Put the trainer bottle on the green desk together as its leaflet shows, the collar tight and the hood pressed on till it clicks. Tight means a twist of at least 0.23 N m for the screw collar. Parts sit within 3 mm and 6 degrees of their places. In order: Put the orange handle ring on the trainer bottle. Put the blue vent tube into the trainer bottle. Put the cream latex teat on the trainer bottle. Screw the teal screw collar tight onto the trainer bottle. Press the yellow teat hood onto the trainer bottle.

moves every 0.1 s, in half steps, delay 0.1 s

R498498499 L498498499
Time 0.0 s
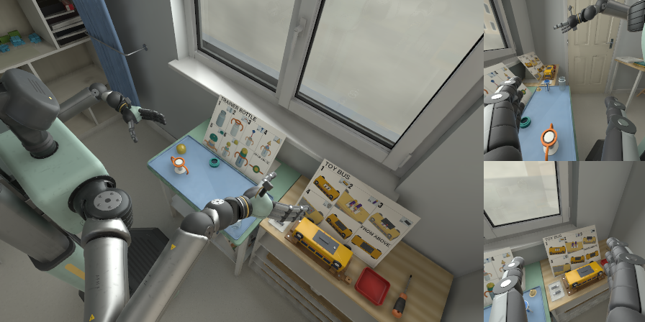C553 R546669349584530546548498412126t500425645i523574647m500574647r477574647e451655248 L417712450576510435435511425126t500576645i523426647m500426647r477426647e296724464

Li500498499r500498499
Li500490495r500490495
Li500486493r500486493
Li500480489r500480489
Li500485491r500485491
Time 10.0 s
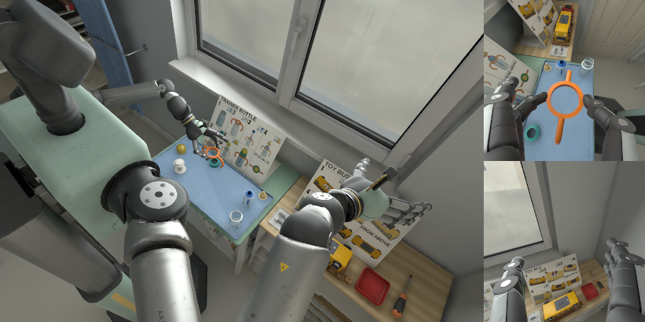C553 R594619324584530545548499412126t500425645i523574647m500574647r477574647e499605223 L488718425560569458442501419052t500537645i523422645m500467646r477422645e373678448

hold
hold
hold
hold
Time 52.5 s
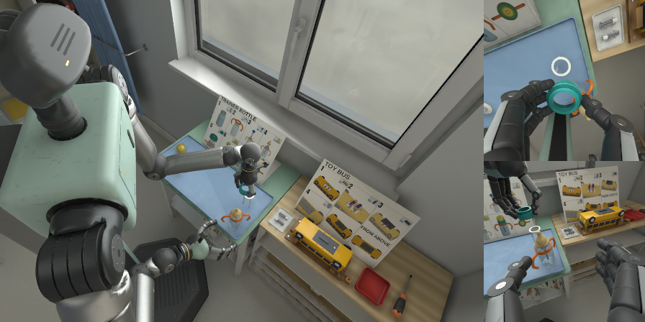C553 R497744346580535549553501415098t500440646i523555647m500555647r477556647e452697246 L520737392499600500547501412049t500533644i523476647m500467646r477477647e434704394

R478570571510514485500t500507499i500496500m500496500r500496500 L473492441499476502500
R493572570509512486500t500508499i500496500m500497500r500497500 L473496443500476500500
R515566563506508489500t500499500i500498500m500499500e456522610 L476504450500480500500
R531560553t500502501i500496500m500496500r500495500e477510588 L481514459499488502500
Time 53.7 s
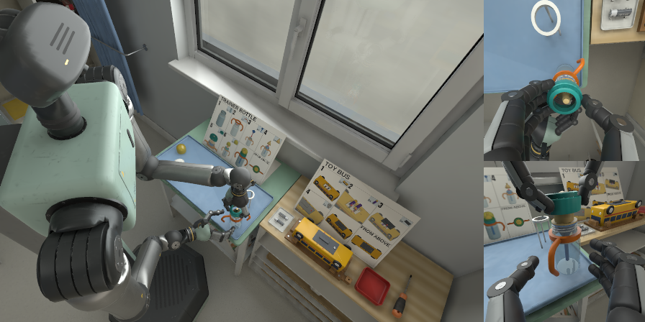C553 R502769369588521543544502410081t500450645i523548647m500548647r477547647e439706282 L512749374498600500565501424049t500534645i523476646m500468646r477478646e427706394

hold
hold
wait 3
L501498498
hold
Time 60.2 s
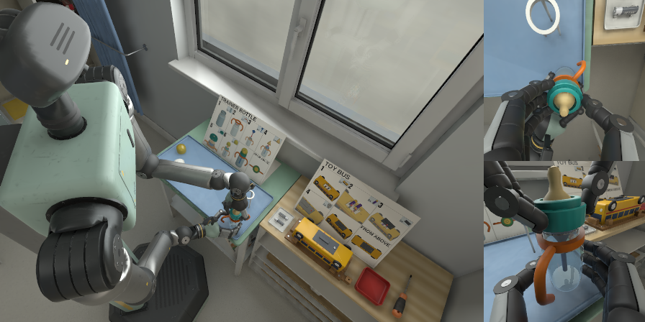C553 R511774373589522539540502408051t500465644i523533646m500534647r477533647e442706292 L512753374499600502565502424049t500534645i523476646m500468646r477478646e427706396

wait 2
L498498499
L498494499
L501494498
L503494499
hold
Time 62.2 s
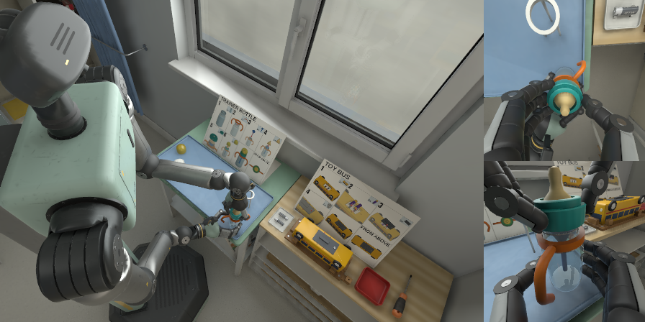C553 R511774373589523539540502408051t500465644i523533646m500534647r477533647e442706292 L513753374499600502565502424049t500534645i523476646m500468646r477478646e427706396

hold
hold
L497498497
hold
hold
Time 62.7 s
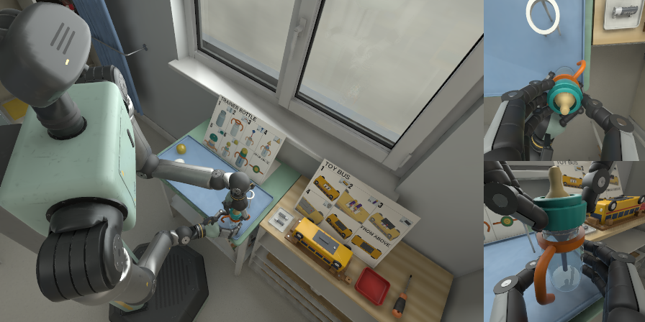C553 R511774373589522539540502408051t500465644i523533646m500534647r477533647e442706292 L512752374499600502565502424049t500534645i523476646m500468646r477478646e427706396

hold
L500500500
L501502503
L499502502
L498504499
hold
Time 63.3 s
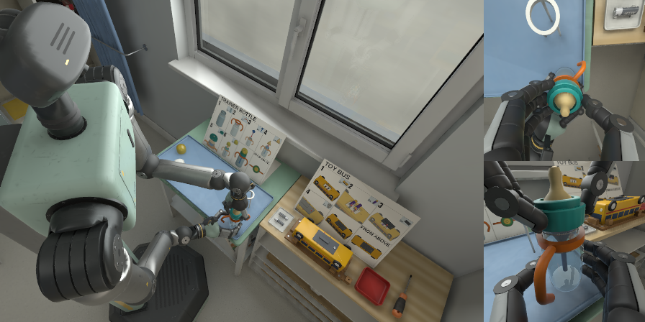C553 R511774373589522539540502408051t500465644i523533646m500534647r477533647e442706292 L513753375499600502565502424049t500534645i523476646m500468646r477478646e427706396

hold
L500500500500506500500
L500500500500536500500
L500502500502570501500
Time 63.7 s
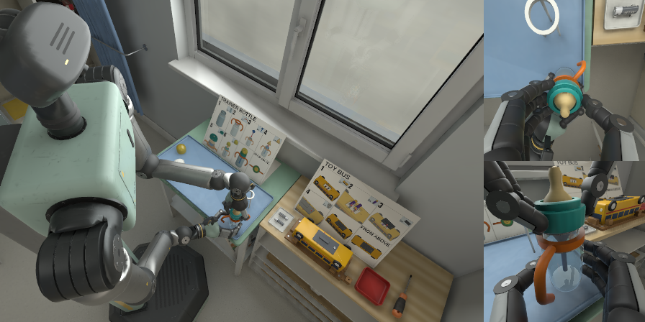C553 R511774373589522539540502408051t500465644i523533646m500534647r477533647e442706292 L513753375500600502561502421049t500534645i523476646m500468646r477478646e427706396

L498500499501586503500
L498500499501588503500
L500500500499588502500
L500500500499588502500
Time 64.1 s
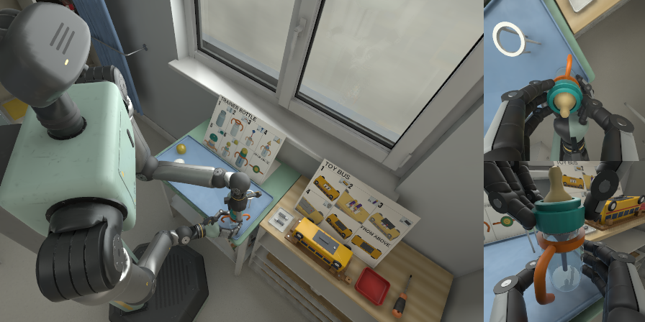C553 R511774373589523539539502408051t500465644i523533646m500534647r477533646e442706292 L513753375499600502502502400049t500534645i523476646m500468646r477478646e427705392

L501500498500588500500
L501500498502588501500
L501500498502586501500
L501502498499586502500
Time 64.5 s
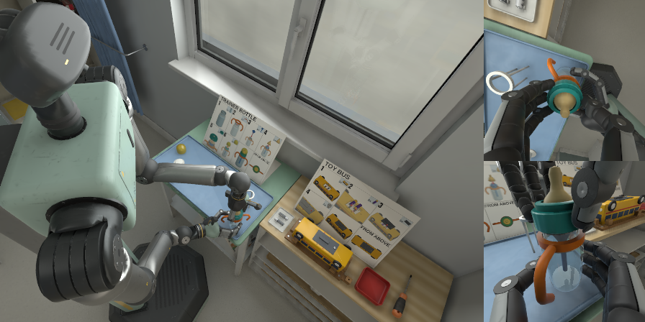C553 R511774373589522539539502408051t500465644i523533646m500534647r477533646e442706292 L513753375499600502439501421049t500534645i523477646m500468646r477478646e428705389

L501500498499586502500
L501500498502588501500
L501500498502588501500e506500496
L500500496499586502500e502500501
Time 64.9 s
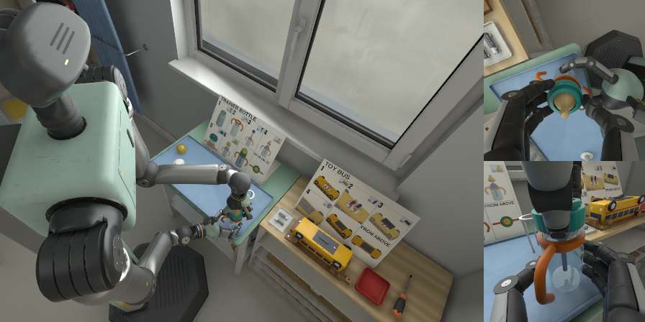C553 R511774373589522539539502408051t500465644i523533646m500534647r477533646e442706292 L513754375499600502403500475049t500534645i523477646m500468646r477478646e429705386

L500500496499586502500
L499500497500588500500e501500503
L499500497500588500500e500502506
L499498497502588501500e500500504
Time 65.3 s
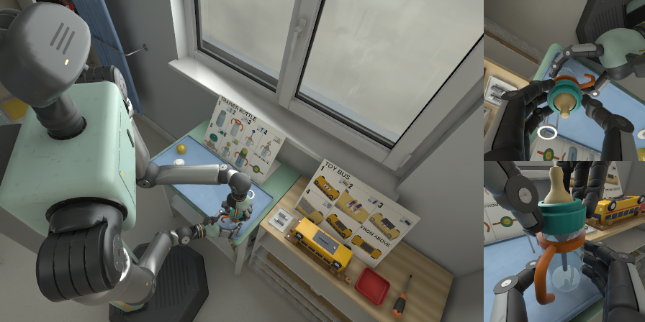C553 R511774373589522539539502408051t500465644i523533646m500534647r477533646e442706292 L513754374499600502408499540049t500534645i523477646m500468646r477478646e429705386

L500500496502586501500e502500501
L499500497499586502500e500500500
L497498497499586502500
L497500497500588500500e500500500
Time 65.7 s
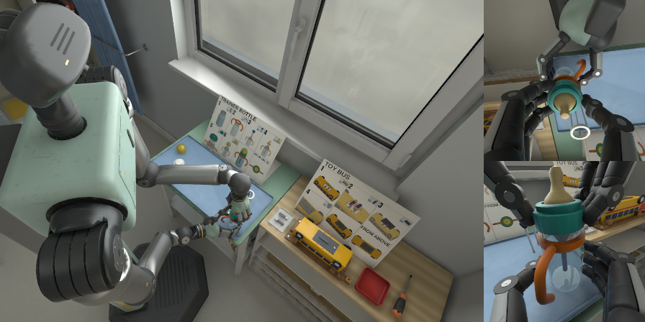C553 R511774373589522539539502408051t500465644i523533646m500534647r477533646e442706292 L513754374499600502452498588049t500534645i523477646m500468646r477478646e429704385

L497500497502588501500e498502506
Rt500529492i500483496m500482496r500483496 L496500499501586503500e499500502
L498500499499588502500e500500500
L498500499499588502500e500500500
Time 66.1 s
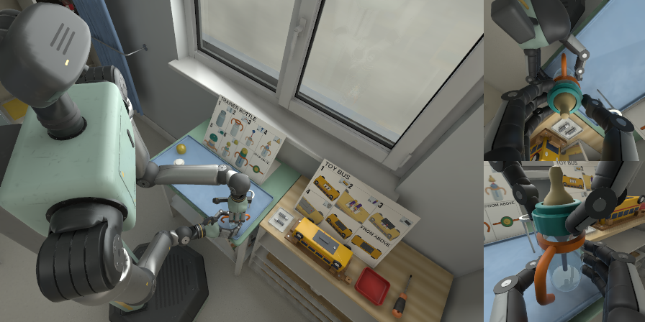C553 R511774372589522539539502408051t500465644i523533646m500534647r477533646e441706292 L513754374499600502517498599049t500534645i523477646m500468646r477478646e429705386

L496500499502588501500e499500502
L496500499502588501500e499500502
L498500499499588502500e500500500
L498498499499588502500e500500500
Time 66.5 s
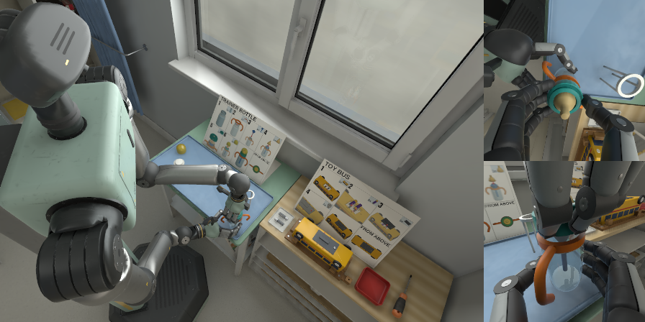C553 R511774372589522539539502408051t500465645i523533646m500534647r477533646e441706292 L513754374500600502575499567049t500534645i523477646m500468646r477478646e428705386

L498498499499586502500e500500500
L497500501502586501500
L497500501502588501500e502500501
L497498501499586502500e499500502
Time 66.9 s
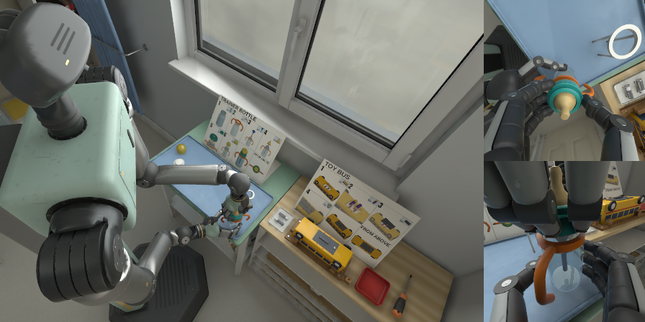C553 R511774373589522539540502408051t500465645i523533646m500534647r477533646e441706292 L512754374500600502600500506049t500534645i523477646m500468646r477478646e428705386

L499498502499582502500
L500498500500552500500e501500503
L498498499
L498498499500502500500
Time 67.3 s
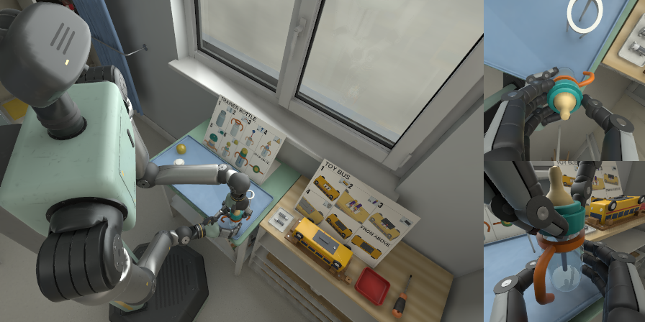C553 R511774373589522539539502408051t500465645i523533646m500533647r477533646e441706292 L513754374500600502592501461049t500534645i523477646m500468646r477478646e428705386

hold
hold
Lt500478494i500511497m500513497r500511497
Lt500492499i500504499m500504499r500504499
Lt500501500i500499500m500499500r500499500
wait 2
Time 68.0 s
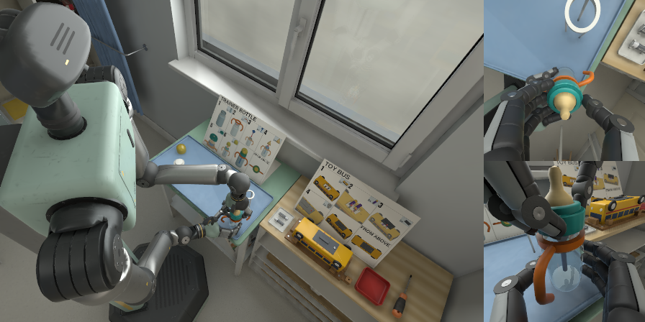C553 R511774373589522539539502408051t500465645i523533646m500533647r477533646e441706292 L513754374499600502592501461053t500537645i523474647m500466646r477476646e428705386

Lt500501500i500499500m500499500r500499500
Lt500503500i500497500m500497500r500497500
Lt500507500i500491500m500493500r500490500
Lt500508500i500484500m500492501r500483500
Lt500505500i500488500m500495501r500487500
Lt500501500i500494500m500499500r500493500
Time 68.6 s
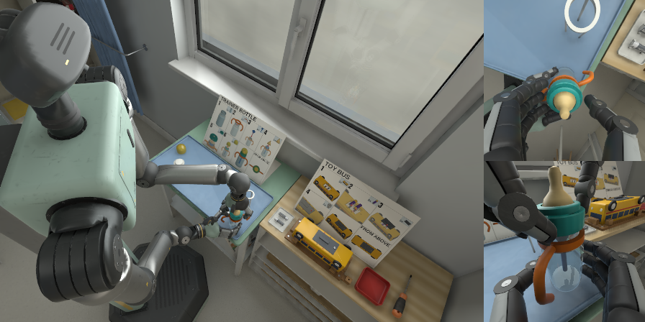C553 R511774373589523539540502408051t500465645i523533646m500533647r477533646e442706292 L513754374499600502592501460067t500543645i523461647m500458647r477462647e428705386

Lt500498500m500501500
L498498499500492500500m500502500
L498498499500454500500
L498498499501414498500
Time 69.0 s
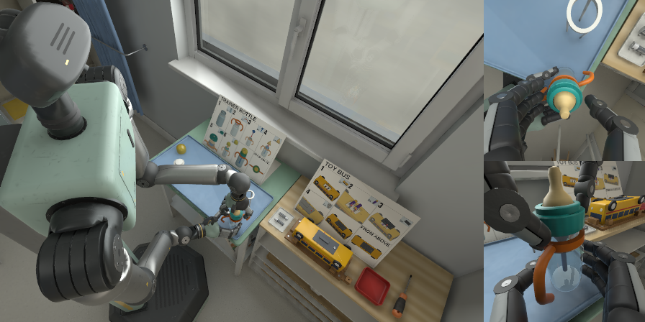C553 R511774373589523539540502408051t500465645i523533646m500533647r477533646e442706292 L513754374499600502597501475064t500542645i523460647m500460647r477460647e428705387

L498498499499396497500
L499496497498392499500
L499496497498390499500
L501498498498392499500
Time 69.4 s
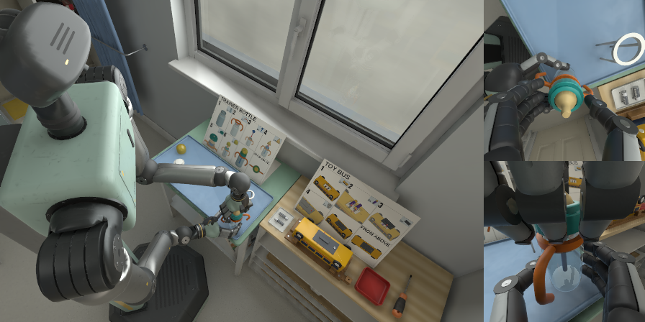C553 R511774373589523539540502408051t500465645i523533646m500533647r477533646e442706292 L513753374499600501585500552064t500542645i523460647m500460647r477460647e427705391

L501498498498392499500
L500498500500392500500
L498498499500392500500
L498500499500392500500
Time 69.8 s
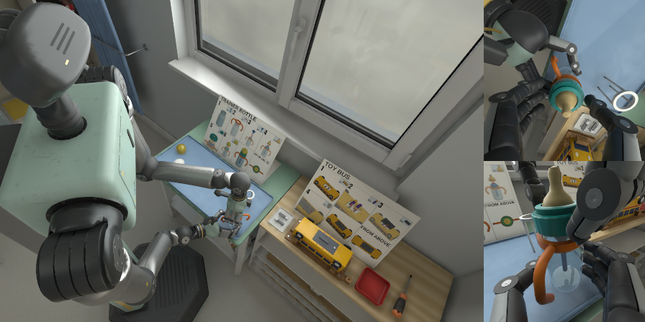C553 R511774373589523539540502408051t500465645i523533646m500533647r477533646e442706292 L513753374499600500519500598064t500542645i523460647m500460647r477460647e427706395

L500500500500392500500
L502498501500394500500
L500498500502392501500e518498526
L498500499500392500500
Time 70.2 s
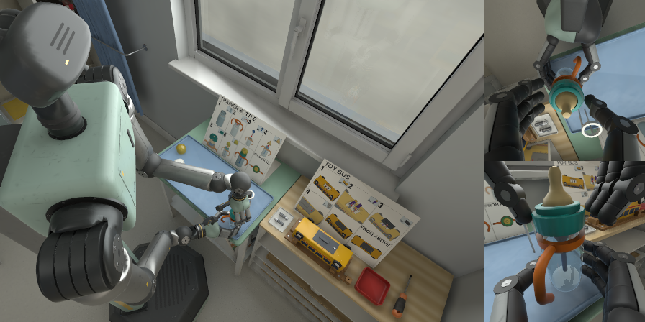C553 R511774373589522539540502408051t500465645i523533646m500533647r477533646e442706292 L513753374499600500441499580064t500542645i523460647m500460647r477460647e429705399

L499500502500390500500
L500498500500392500500
L500498500500392500500
L497498501500392500500
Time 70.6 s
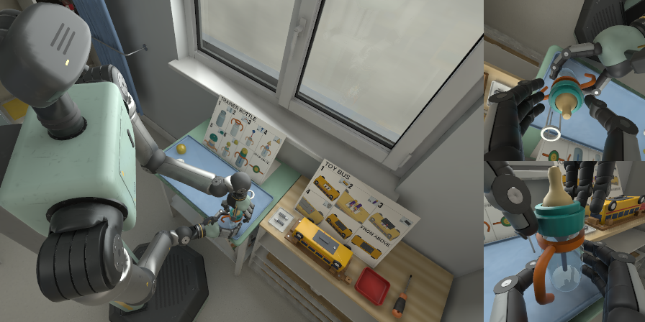C553 R511774373589523539540502408051t500465645i523533646m500533647r477533646e442706292 L514754374499600500400499510064t500542645i523460647m500460647r477460647e433705403

L497498501500392500500
L497498501500394500500e529490520
L497500501502394501500
L497500501502392501500
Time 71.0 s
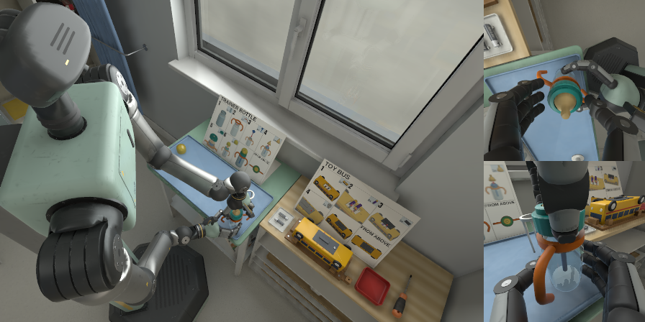C553 R511774373589522539540502408051t500465645i523533646m500533647r477533646e442706292 L513754375499600500425500434064t500542645i523460647m500460647r477460647e438703407

L498498499500390500500
L498498499500394500500e512496507
L496498500500392500500e500500500
L496498499500392500500e496500499
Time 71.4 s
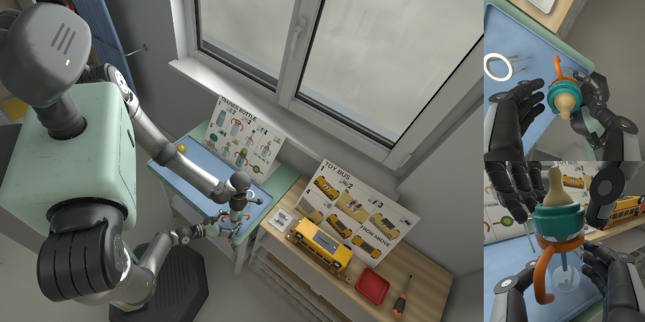C553 R511774373589523539540502408051t500465645i523533646m500533647r477533646e442706292 L513753375499600500499500400064t500542645i523460647m500460647r477460647e441702409

L496498499500392500500e500500500
L496500499500392500500e502500501
L498498499501392498500e502500501
L499498497500398500500e499500497
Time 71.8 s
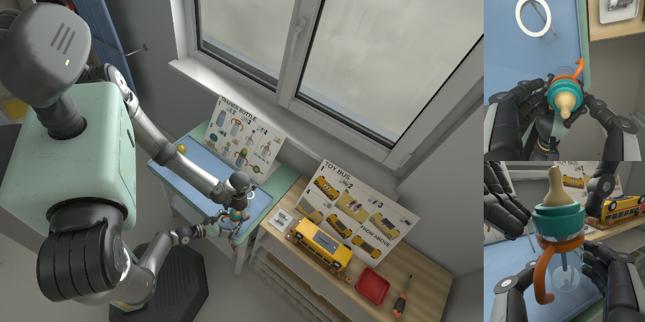C553 R511774373589523539540502408051t500465645i523533646m500533647r477533646e442706292 L513753375499600500572500431064t500542645i523460647m500460647r477460647e441702409

L498498499500436500500
hold
hold
L499498497500500500500
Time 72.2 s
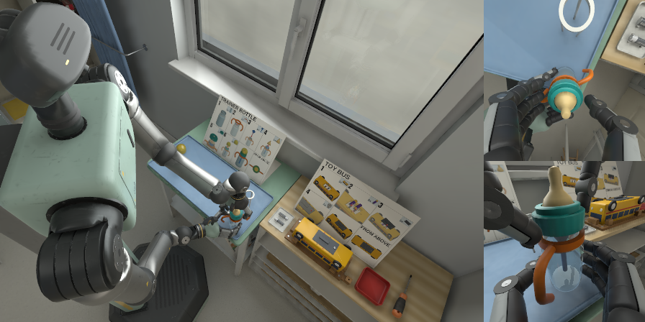C553 R511774373589523539540502408051t500465645i523533646m500533647r477533646e442706292 L513753375499600500589501454064t500542645i523460647m500460647r477460647e441702409

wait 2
Lt500498500i500502500m500502500r500502500
Lt500495500i500505500m500505500r500505500
Lm500505500
Lt500495500i500505500m500505500r500505500
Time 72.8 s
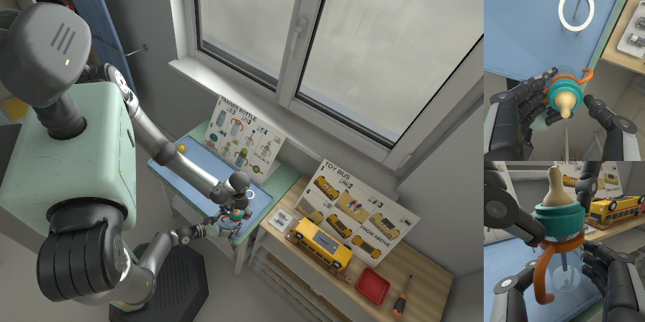C553 R511774373589523539540502408051t500465645i523533646m500533647r477533646e442706292 L513753374499600500589501454057t500539645i523464647m500464647r477464647e441702409

Lt500495500i500505500m500505500r500505500
Lt500495500i500505500m500505500r500505500
Lt500501500i500505500m500501500r500505500
L498500499t500501500i500505500r500505500
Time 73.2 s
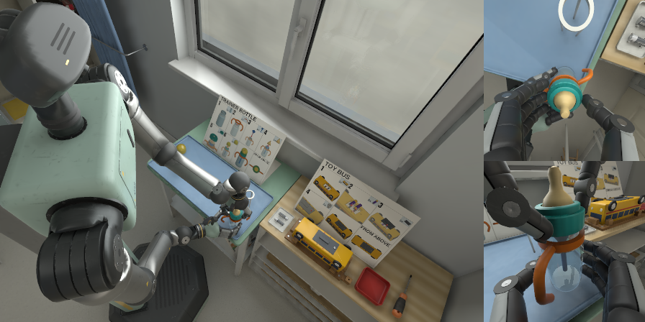C553 R511774373589522539540502408051t500465645i523533646m500533647r477533646e442706292 L513753374499600500589501454052t500536645i523469647m500466647r477469647e441702409

Li500505500r500505500
L498502499i500505500r500505500
Li500505500r500505500
L498502499i500505500r500505500
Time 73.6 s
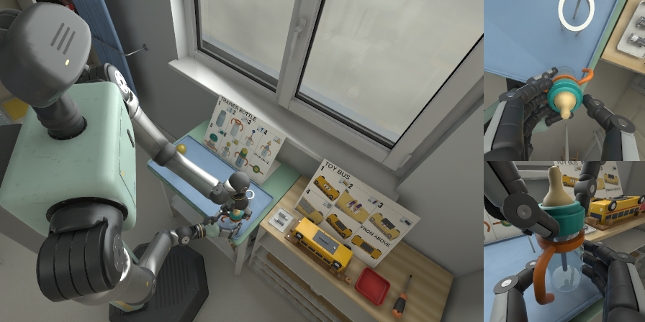C553 R511774373589523539540502408051t500465645i523533646m500533647r477533646e442706292 L513754374499600500589501454053t500538645i523474647m500466647r477475647e441702409

Li500500499r500505500
Li500499500r500502500
Lt500488498i500506499m500506499r500504499
Lt500477495i500513497m500512498r500510497
Lt500470490i500517495m500516496r500515495
L498500499
